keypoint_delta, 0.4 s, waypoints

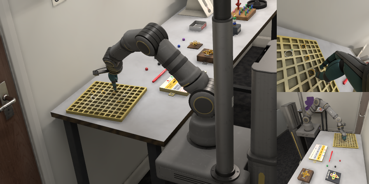R -204 946 1704, 0 100 0, -9 0 100, 6, tips 12 26 105, 13 53 106, 5 37 62. Base. Camera 1844, -5 50 86, 99 11 0

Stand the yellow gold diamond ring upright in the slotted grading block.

R493519499501501496499501505t500500500i500500500m500500499 B500500500
